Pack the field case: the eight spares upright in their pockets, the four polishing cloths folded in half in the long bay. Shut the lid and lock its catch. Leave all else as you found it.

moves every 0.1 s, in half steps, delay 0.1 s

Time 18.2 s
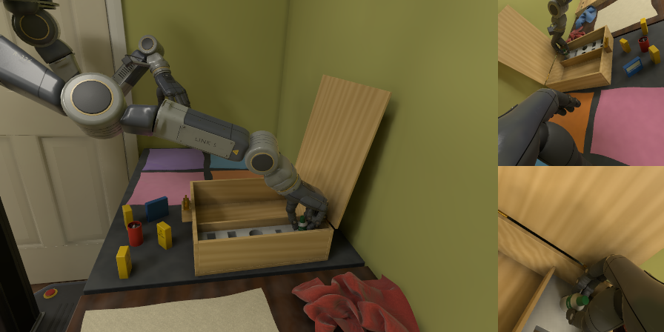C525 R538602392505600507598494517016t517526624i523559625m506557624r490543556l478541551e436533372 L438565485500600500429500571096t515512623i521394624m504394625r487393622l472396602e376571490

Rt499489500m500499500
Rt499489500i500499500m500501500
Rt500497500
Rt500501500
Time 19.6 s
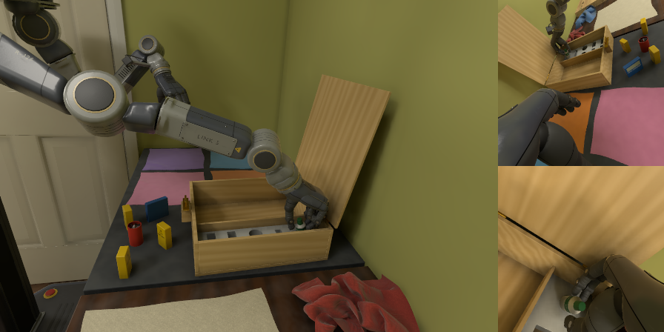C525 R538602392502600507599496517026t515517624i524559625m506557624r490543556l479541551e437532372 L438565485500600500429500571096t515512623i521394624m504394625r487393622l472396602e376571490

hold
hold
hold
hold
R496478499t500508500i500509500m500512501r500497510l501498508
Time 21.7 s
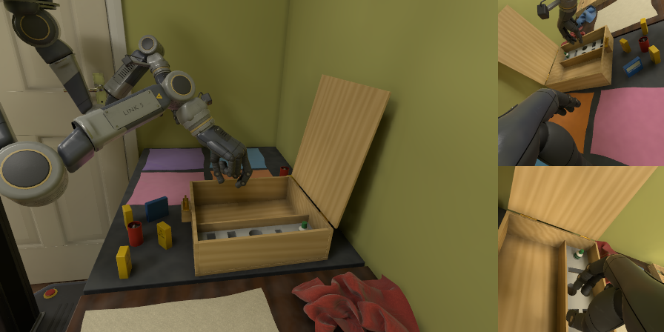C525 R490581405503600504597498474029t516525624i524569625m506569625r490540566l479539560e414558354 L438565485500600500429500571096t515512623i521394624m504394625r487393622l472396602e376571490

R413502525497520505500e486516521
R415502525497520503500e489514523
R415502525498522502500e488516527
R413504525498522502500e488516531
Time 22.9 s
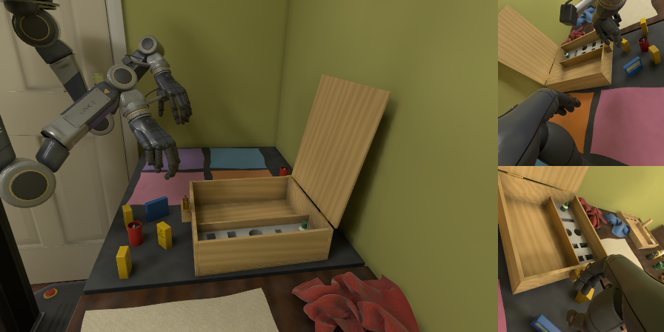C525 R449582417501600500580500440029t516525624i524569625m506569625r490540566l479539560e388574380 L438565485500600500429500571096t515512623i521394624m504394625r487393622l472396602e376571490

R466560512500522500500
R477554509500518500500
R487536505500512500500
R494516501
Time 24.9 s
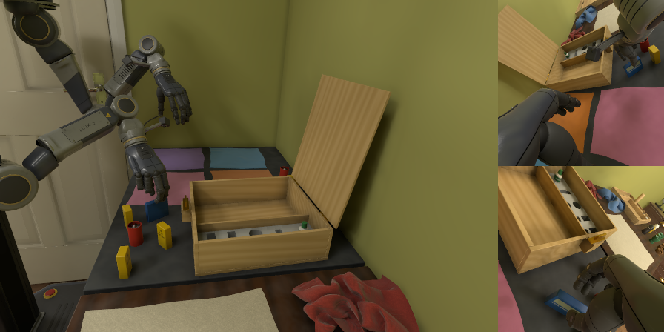C525 R442603419500600499569499427029t516525624i524569625m506569625r490540566l479539560e379576380 L438565485500600500429500571096t515512623i521394624m504394625r487393622l472396602e376571490

R498518498
R498508498
hold
hold
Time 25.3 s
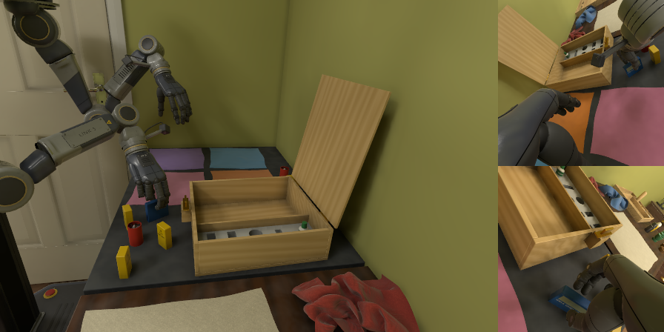C525 R442607419500600500569500427029t516525624i524569625m506569625r490540566l479539560e377577379 L438565485500600500429500571096t515512623i521394624m504394625r487393622l472396602e376571490

Rt499504500i500496500m500495500
Rt499505500i500495500
Ri500495500m500495500
Rt500505500i500495500m500494500
Rt500504500i500495500m500495500
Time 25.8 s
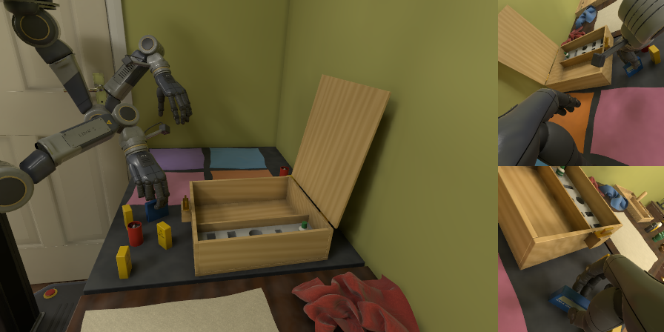C525 R442607419500600500569500427020t515529624i524565625m506564626r490540566l479539560e377577379 L438565485500600500429500571096t515512623i521394624m504394625r487393622l472396602e376571490

Rt500504500i500495500m500494500
Rt500504500i500495500m500494500
Rt500500499i500495500m500494500
Rt500502499i500499499m500498499
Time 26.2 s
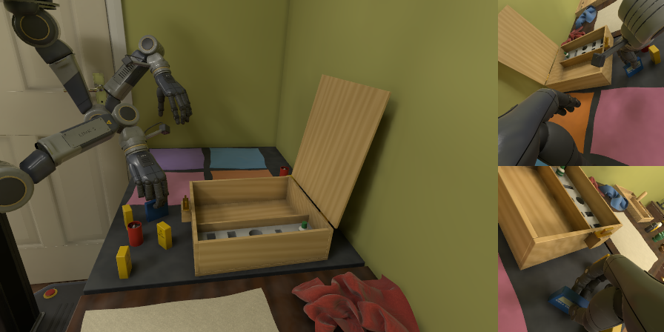C525 R442607419500600500569500427011t515532625i524559626m506559626r490540566l479539560e377577379 L438565485500600500429500571096t515512623i521394624m504394625r487393622l472396602e376571490

Rt501508498i499498499m500497498r500500499l500500499
Rt501515496i499497498m499496497r500500497l500500497
Rt502517495i499494498m499494497
Rr500500497
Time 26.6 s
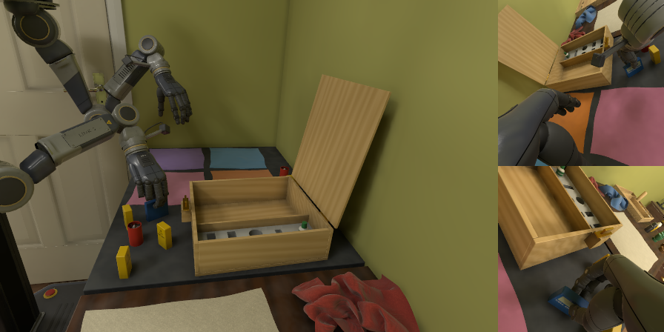C525 R442607419500600500569500427010t515533624i524558625m507558626r490540565l479539559e377577379 L438565485500600500429500571096t515512623i521394624m504394625r487393622l472396602e376571490

Rt501514496i499493498m500492497r500500497l501501498
Rl501501498
Rr500500497l501501498
Rm499492496r500500497l500500498
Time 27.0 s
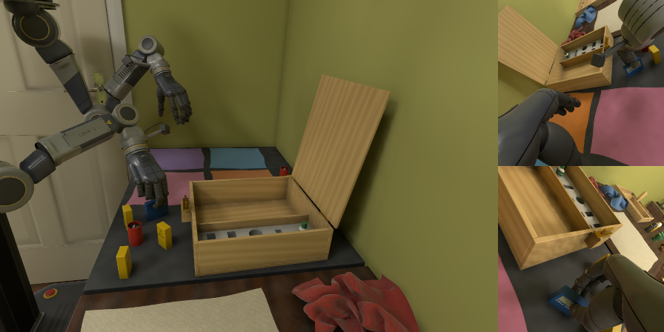C525 R442607419500600500569500427009t515534624i524558625m507558626r491540561l479540556e377577379 L438565485500600500429500571096t515512623i521394624m504394625r487393622l472396602e376571490

R498496500
R498480500r499501497l500500498
R500460498500496500500
R500436498500494500500
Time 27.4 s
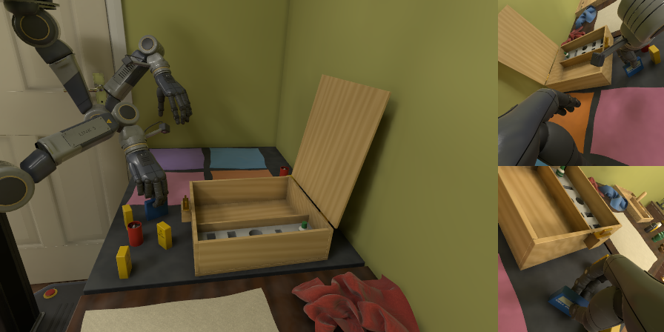C525 R442605419500600500569500427009t515533624i524558625m506557626r490540558l479540553e378577379 L438565485500600500429500571096t515512623i521394624m504394625r487393622l472396602e376571490

R498422498500492500500r500501499l500501499
R498426500500492500500e512494526
R500440500500494500500e491496541
R498448498500496500500r500502499l500501499e478496550
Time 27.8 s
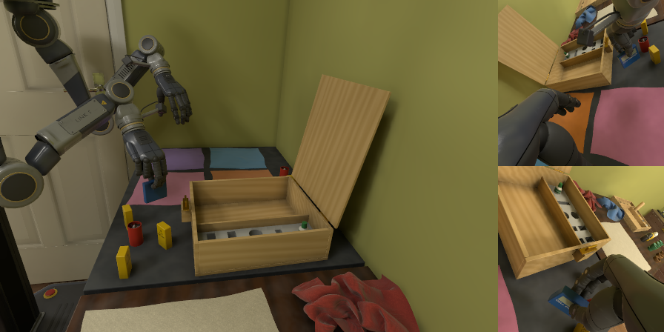C525 R442590419500600500573500431009t515533624i524558625m506557626r490541557l478541552e381576382 L438565485500600500429500571096t515512623i521394624m504394625r487393622l472396602e376571490

R507448494500492500500e488494546
R526444488500486500500e510490535
R549454479500480500500
R568478473500476500500
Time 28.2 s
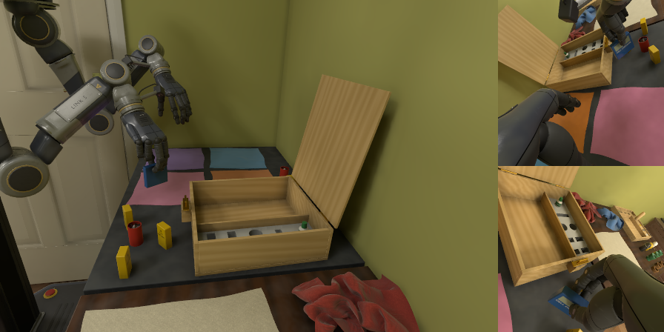C525 R445578418500600500577500436009t515533624i524558625m506557626r490543556l478542551e379574392 L438565485500600500429500571096t515512623i521394624m504394625r487393622l472396602e376571490

R579496468500474500500
R581500468500472498500
R581500468500472498500
R581500468500472498500
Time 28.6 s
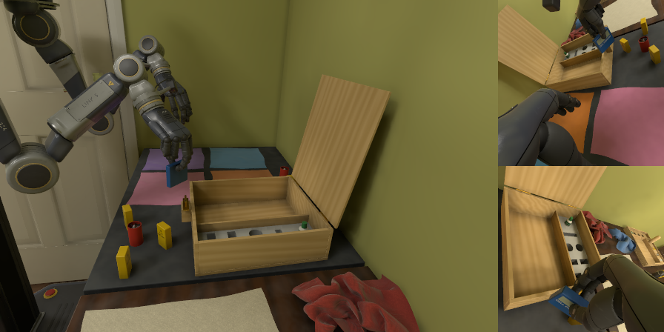C525 R461576412500600500588500453009t515533624i524558625m506557626r490543556l478542551e385573393 L438565485500600500429500571096t515512623i521394624m504394625r487393622l472396602e376571490

R581500470502472498500
R583502469502474498500
R583502469502474498500
R581500470500472500500
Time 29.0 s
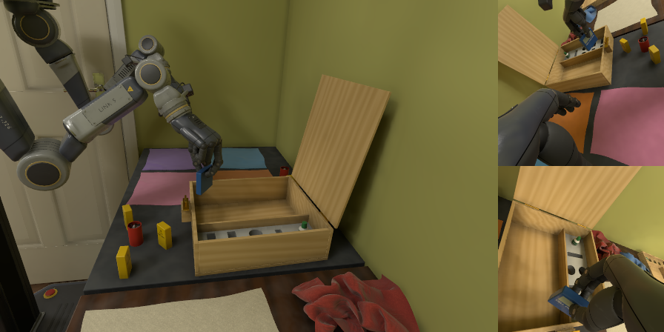C525 R480576405500600500596500472009t515533624i524558625m506557626r490543556l478542551e394570393 L438565485500600500429500571096t515512623i521394624m504394625r487393622l472396602e376571490

R581500468500472500500
R581500468502472498500
R581500470502472498500
R581500470502474498500
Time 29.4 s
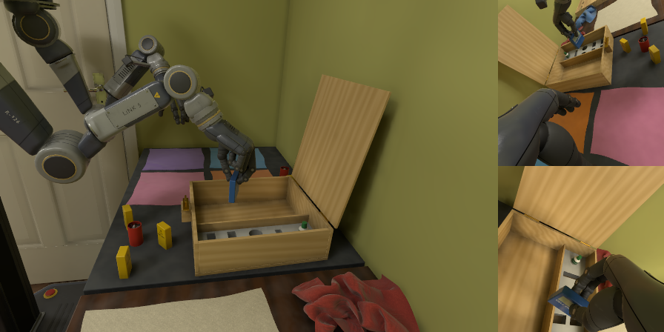C525 R498576399500600500600500493009t515533624i524558625m506557626r490543556l478542551e406564392 L438565485500600500429500571096t515512623i521394624m504394625r487393622l472396602e376571490

R581504470502474498500
R581506470500472498500
R571522476500476498500
R552550484502486500500
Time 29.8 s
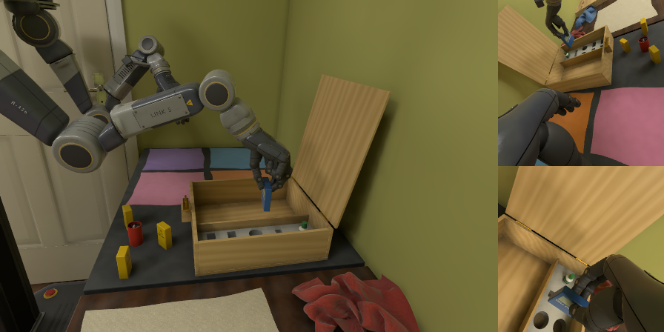C525 R517577392500600500599500514009t515533624i524558625m506557626r490543556l478542551e419555388 L438565485500600500429500571096t515512623i521394624m504394625r487393622l472396602e376571490

R531562493502494500500
R515554501t500514495m500493496
R505538503500500498500
hold
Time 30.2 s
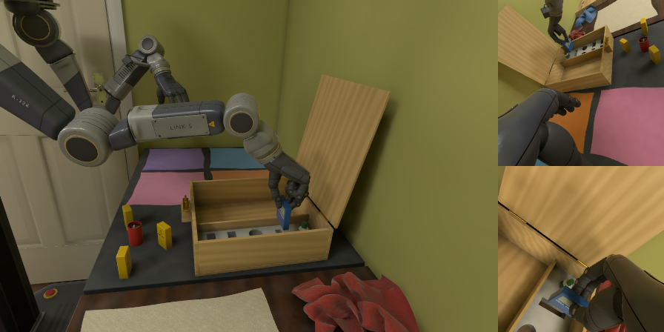C525 R525588390500600501598500521009t515533624i524558625m506557626r490543556l478542551e424550385 L438565485500600500429500571096t515512623i521394624m504394625r487393622l472396602e376571490

hold
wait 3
R496498501
hold
hold
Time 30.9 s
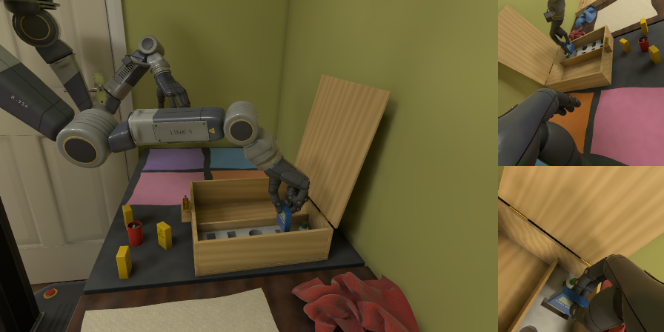C525 R525590390500600500598500520009t515534624i524558625m507558625r490543556l478542551e423551385 L438565485500600500429500571096t515512623i521394624m504394625r487393622l472396602e376571490

hold
R498504498
R498508498
R498514500502500498500
R498518500
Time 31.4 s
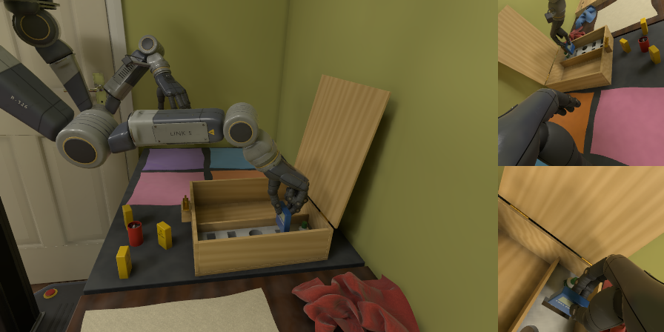C525 R525591390500600500598500520009t515534624i524558625m507558625r490543556l478542551e423551385 L438565485500600500429500571096t515512623i521394624m504394625r487393622l472396602e376571490

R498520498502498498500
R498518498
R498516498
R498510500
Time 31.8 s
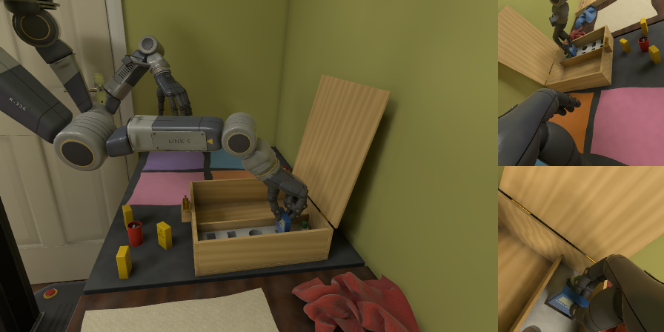C525 R525596390502600501598498521009t515534624i524558625m507558625r490543556l478542551e422553384 L438565485500600500429500571096t515512623i521394624m504394625r487393622l472396602e376571490

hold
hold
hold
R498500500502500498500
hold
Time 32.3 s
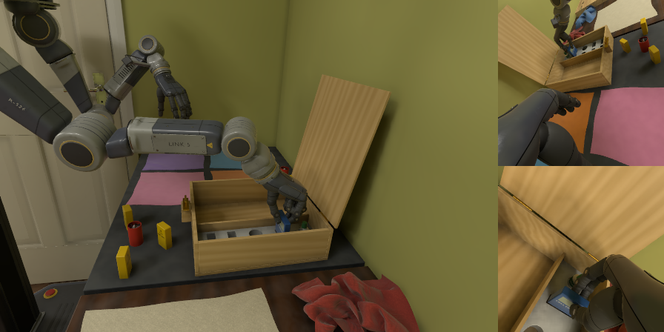C525 R525597390502600501598498521009t515534624i524558625m507558625r490543556l478542551e422553384 L438565485500600500429500571096t515512623i521394624m504394625r487393622l472396602e376571490

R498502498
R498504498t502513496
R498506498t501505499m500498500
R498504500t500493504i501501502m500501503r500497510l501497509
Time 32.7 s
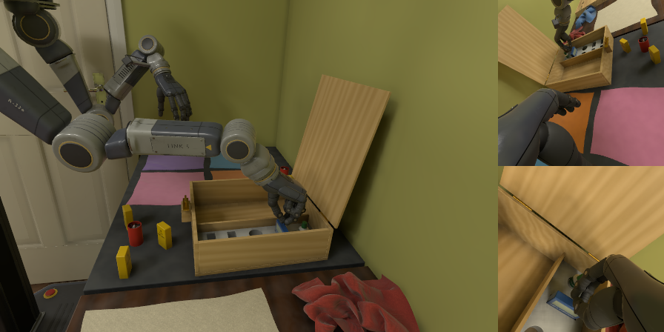C525 R526598390503600502598497521000t515543621i523553624m506552623r490543556l478542551e422553384 L438565485500600500429500571096t515512623i521394624m504394625r487393622l472396602e376571490

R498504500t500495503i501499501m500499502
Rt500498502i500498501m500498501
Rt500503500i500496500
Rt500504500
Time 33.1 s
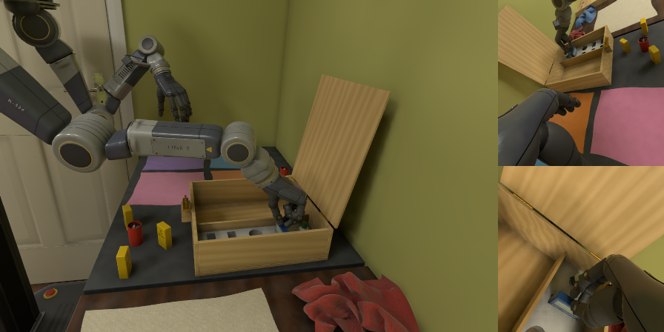C525 R526599390503600502598497521000t515539624i524553625m506552625r490540565l479539559e422553384 L438565485500600500429500571096t515512623i521394624m504394625r487393622l472396602e376571490

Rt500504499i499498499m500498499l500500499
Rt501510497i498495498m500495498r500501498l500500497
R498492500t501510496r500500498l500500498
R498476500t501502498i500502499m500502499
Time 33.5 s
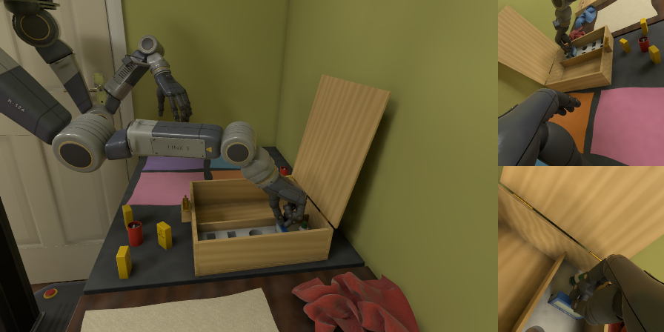C525 R526599390503600502598497521000t515542624i523551625m506551625r490540565l479539559e422553384 L438565485500600500429500571096t515512623i521394624m504394625r487393622l472396602e376571490

R496458499t500490500i502514501m500512500r500500501l500500501
R494436499t500483501i502513500m500517501r500500502l500500502
R484428502500498500500i500514500m500515501
R459440501496490499500i499508500
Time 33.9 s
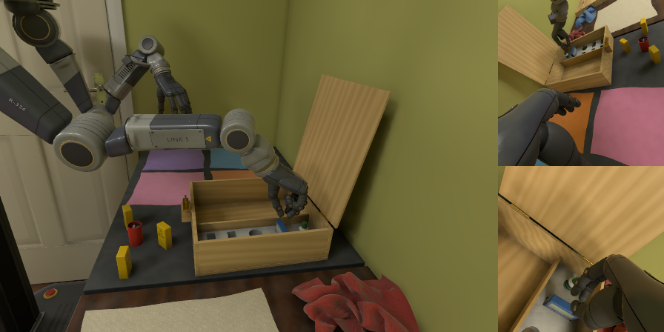C525 R525591390503600502598497521010t515535624i525561626m507560625r490540565l478539559e422553384 L438565485500600500429500571096t515512623i521394624m504394625r487393622l472396602e376571490

R433464501493484497500
R420484499493480497500
R416496498491480498500
R414500499491480498500
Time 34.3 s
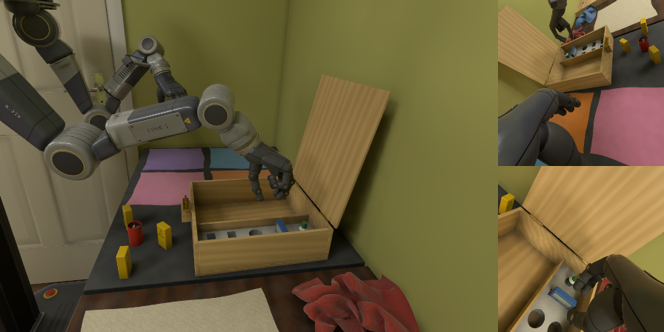C525 R513582390505600498595495531027t515526625i524568626m507568625r490540566l478539560e415560385 L438565485500600500429500571096t515512623i521394624m504394625r487393622l472396602e376571490

R412502501491480498500
R414502501491478498500
R414502499491478498500
R414502499491480498500
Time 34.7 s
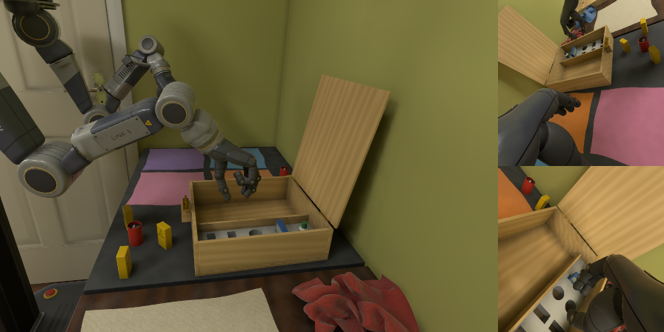C525 R495582390509599493589495546028t515525625i524568626m507568625r490540566l478539560e401569383 L438565485500600500429500571096t515512623i521394624m504394625r487393622l472396602e376571490

R414502499493480497500
R414500499493480497500
R414500499491480498500
R414502501491480498500
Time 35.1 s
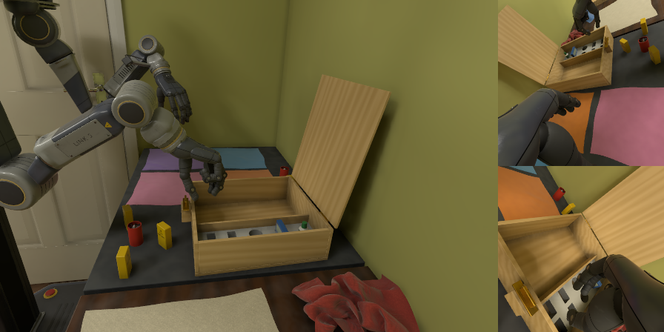C525 R476582390513598488581496559028t515525625i524568626m507568625r490540566l478539560e387575379 L438565485500600500429500571096t515512623i521394624m504394625r487393622l472396602e376571490

R414504501491478498500
R416508500491478498500
R426522500491480498500
R453548500
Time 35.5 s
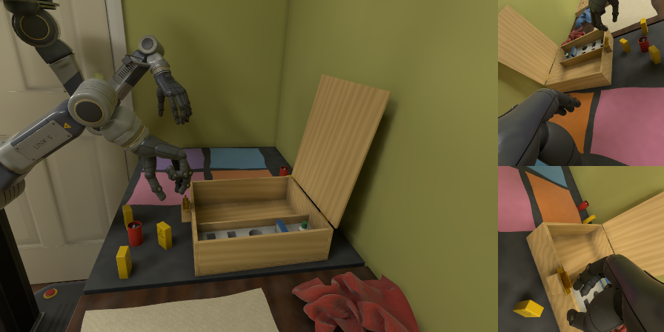C525 R458582390518597484570499571028t515525625i524568626m507568625r490540566l478539560e371577376 L438565485500600500429500571096t515512623i521394624m504394625r487393622l472396602e376571490

R478566501498496500500
R494560499
R500542500
R500520500
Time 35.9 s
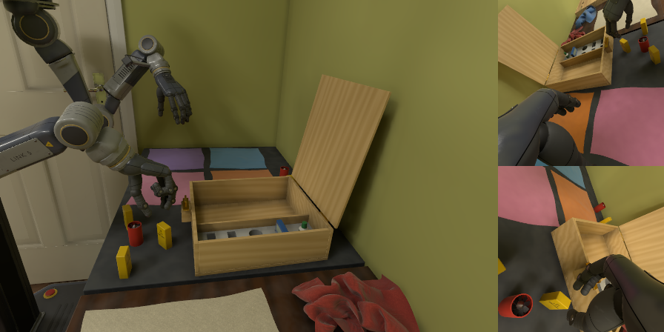C525 R452594390519597482566500575028t515525625i524568626m507568625r490540566l478539560e358577372 L438565485500600500429500571096t515512623i521394624m504394625r487393622l472396602e376571490

hold
hold
R502504500
R504512501
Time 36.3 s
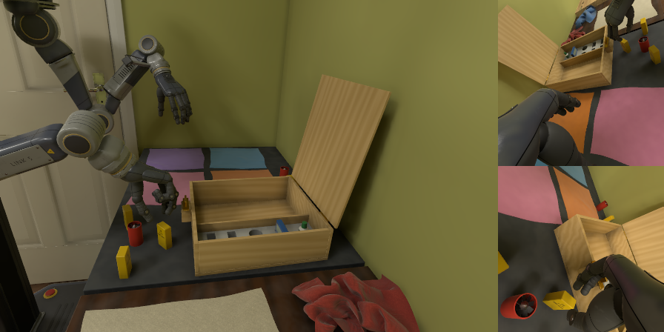C525 R452597390519597483566500575028t515525625i524568626m507568625r490540566l478539560e357577372 L438565485500600500429500571096t515512623i521394624m504394625r487393622l472396602e376571490

R506520501502500500500
R509526502
R506530501
R500528500
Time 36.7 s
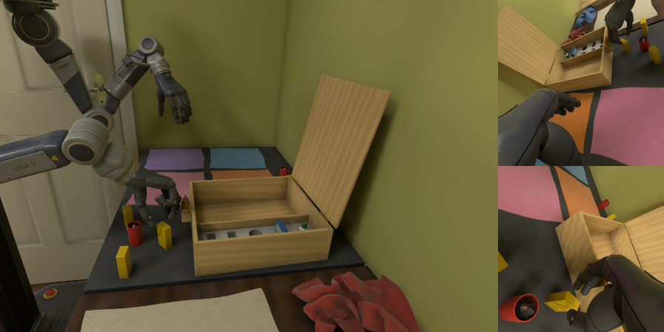C525 R454601390519597483566500575028t515525625i524568626m507568625r490540566l478539560e357577372 L438565485500600500429500571096t515512623i521394624m504394625r487393622l472396602e376571490

R498524498
R500520500
R500508500
Rm499501500
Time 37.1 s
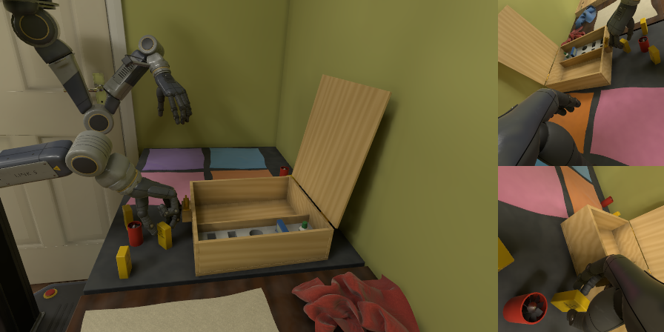C525 R454607391519597483566500575027t515525625i524568626m507568625r490540566l478539560e355576371 L438565485500600500429500571096t515512623i521394624m504394625r487393622l472396602e376571490

hold
hold
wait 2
Rt500506500i500494500m500496500
hold
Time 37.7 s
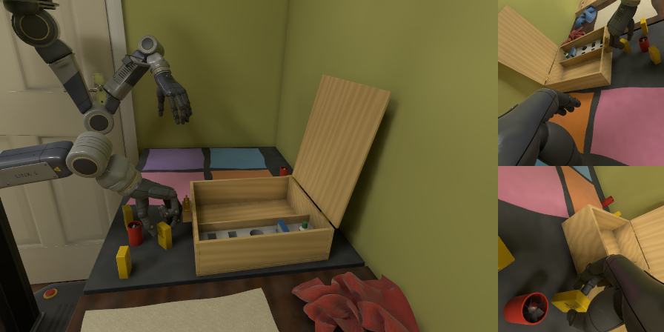C525 R454607391519597483566500575028t515525625i524568626m506568625r490540566l478539560e355576371 L438565485500600500429500571096t515512623i521394624m504394625r487393622l472396602e376571490

Rt500506500i500494500m500495500
Rt500505500i500494500m500495500
Rt500505500i500494500m500495500
Rt500500499i500499500m500495500
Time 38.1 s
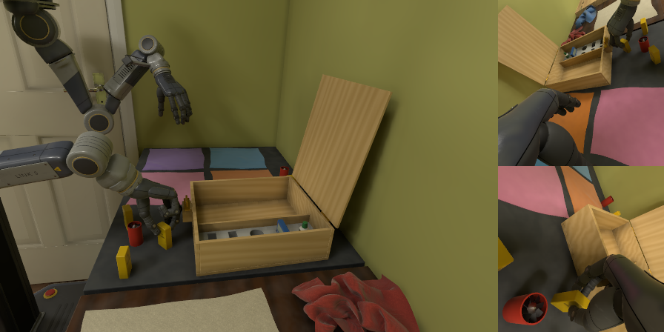C525 R454607391519597483566500575016t515531625i524562626m506563625r490540566l478539560e355576371 L438565485500600500429500571096t515512623i521394624m504394625r487393622l472396602e376571490

Rt500505498i499497498m500499499
Rt501511497i499495498m500498498r500500498l501500498
Rt501517495i499493497m500496497r500500497
Ri499492498m500494498l501500497
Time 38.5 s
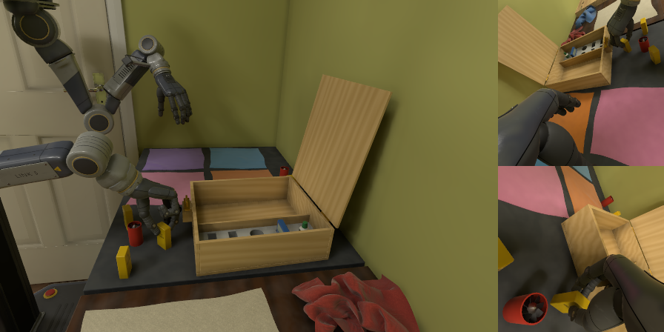C525 R454607391519597483566500575014t515531624i524560625m506562625r490540566l479539559e355576371 L438565485500600500429500571096t515512623i521394624m504394625r487393622l472396602e376571490

Rr500500497l501500497
Rr500500497
Rt502514496m500493497r500500497l500500498
Rr500500497l500500498
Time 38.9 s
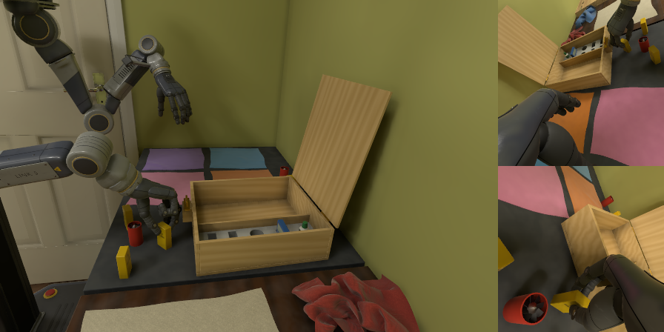C525 R454607391519597483566500575013t515533624i524560626m506562625r490540562l479539556e355576371 L438565485500600500429500571096t515512623i521394624m504394625r487393622l472396602e376571490

hold
R498490498500502500500r500501497l500501498
R498474498500506500500
R498450500500508500500
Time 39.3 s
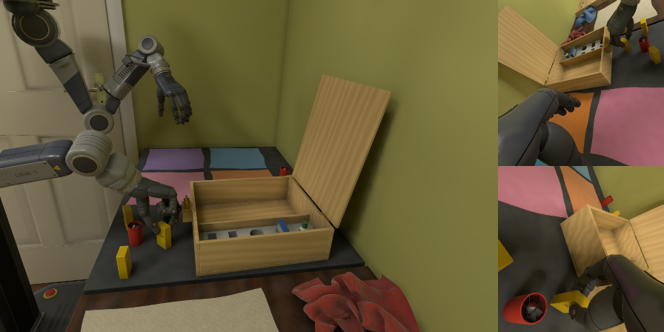C525 R454606390519597483567500574013t515532624i524560626m507561625r491540558l479540553e355576371 L438565485500600500429500571096t515512623i521394624m504394625r487393622l472396602e376571490

R496428501500510500500r499501499l500501499
R496416499500512500500
R496414499500512500500
R507420496500516500500r500501499l500501499
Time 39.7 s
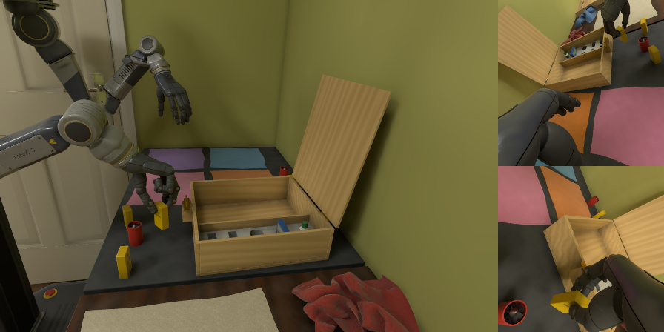C525 R453590390518597482573499568013t515532624i524560626m507561625r490541557l478541552e360577373 L438565485500600500429500571096t515512623i521394624m504394625r487393622l472396602e376571490

R527432492500520500500
R550454487500522500500
R570480482500524500500
R580496480500526500500
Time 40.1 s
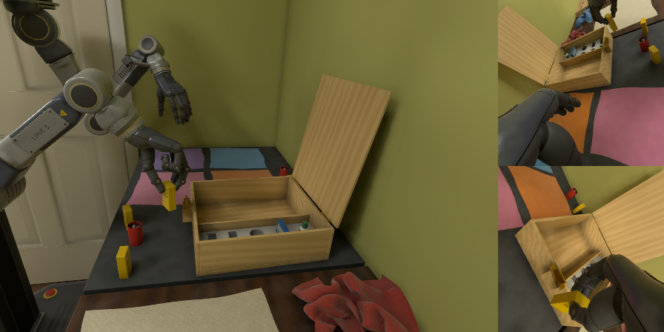C525 R461577388515597479583499556013t515532624i524560626m507561625r490542556l478542551e374577376 L438565485500600500429500571096t515512623i521394624m504394625r487393622l472396602e376571490

R582500480500526500500
R581500478500526498500
R581500478500526498500e560480522
R582502480500526498500
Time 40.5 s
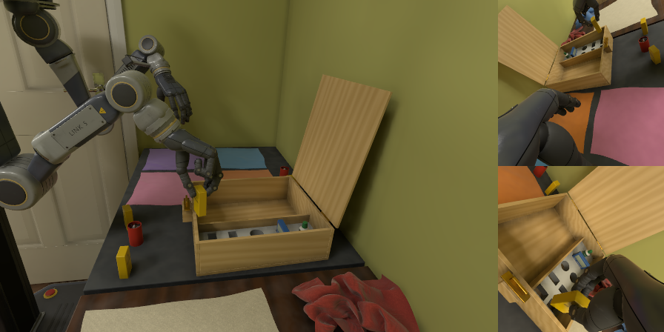C525 R479578383510597477592500539013t515532624i524560626m507561625r490542556l478542551e389574380 L438565485500600500429500571096t515512623i521394624m504394625r487393622l472396602e376571490

R580506482500526498500t503515495m499494497r500501499
R566524483500522498500
R544550488500512498500
R521562493
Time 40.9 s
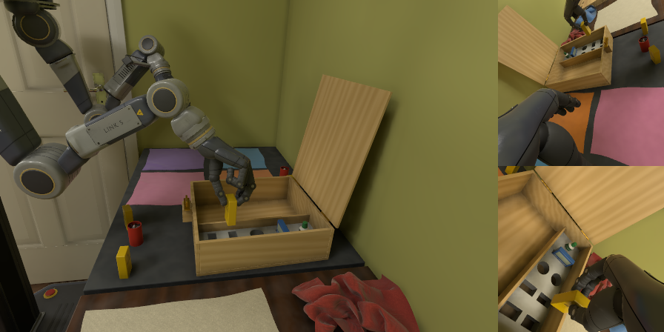C525 R495582380506597475598500522013t516533624i524560626m506561625r490543556l478542551e400569383 L438565485500600500429500571096t515512623i521394624m504394625r487393622l472396602e376571490

R505556497500502498500
R498536498
R498514498
hold
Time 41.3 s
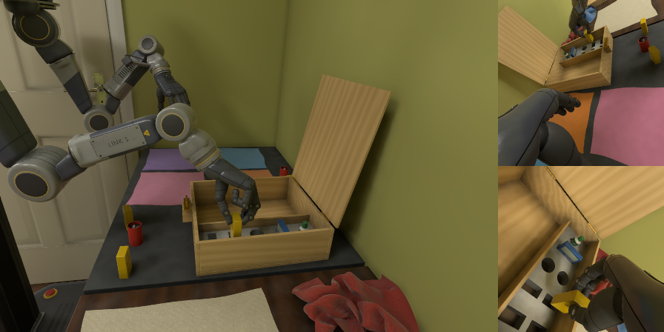C525 R497592379506597475598499521013t516533624i524560626m506561625r490543556l478542551e398570383 L438565485500600500429500571096t515512623i521394624m504394625r487393622l472396602e376571490

hold
hold
R498504500
R498510500502500500500
R500518500504502499500
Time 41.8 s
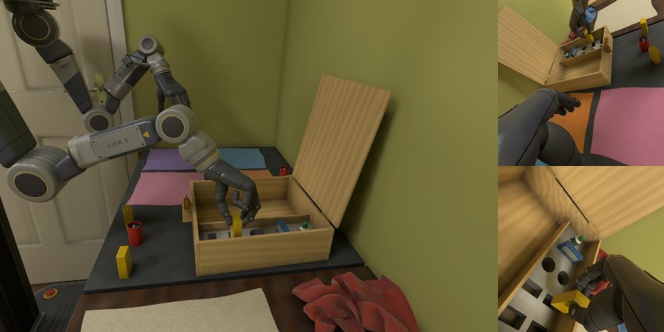C525 R497592379506597475598499521013t516533624i524560626m506561625r490543556l478542551e397571382 L438565485500600500429500571096t515512623i521394624m504394625r487393622l472396602e376571490

R502520498
R502518498502502498500
R500512500502502498500
R498506500
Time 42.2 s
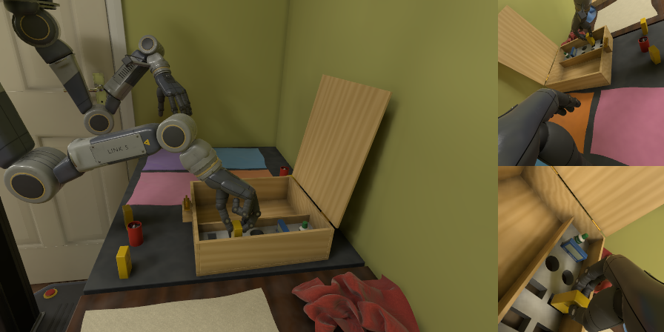C525 R498597379506597477598498519013t516533624i524560626m506561625r490543556l478542551e396571382 L438565485500600500429500571096t515512623i521394624m504394625r487393622l472396602e376571490

hold
hold
hold
R500500500
R500500500502500500500t501514496i498491497m500494498
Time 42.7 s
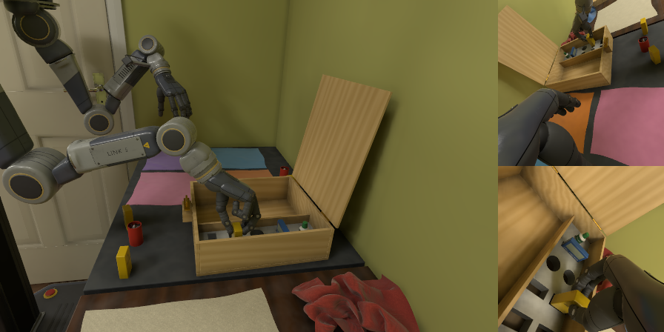C525 R498598379507597477598498519013t516533624i524560626m506561625r490543556l478542551e396571382 L438565485500600500429500571096t515512623i521394624m504394625r487393622l472396602e376571490

R500502500
R498504498
R498506498
R498506498
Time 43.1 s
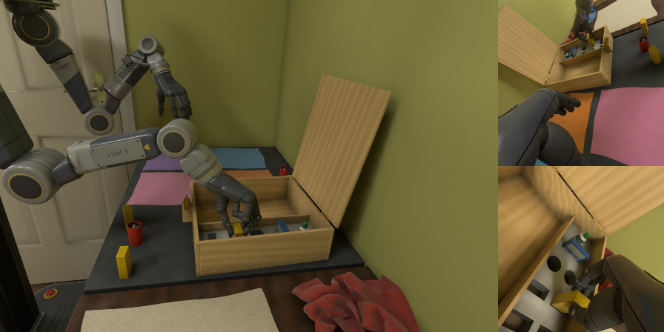C525 R498599379507597478598497519013t515532624i524560626m507561625r490543556l478542551e396571382 L438565485500600500429500571096t515512623i521394624m504394625r487393622l472396602e376571490

R498504500
hold
hold
hold
R498502498
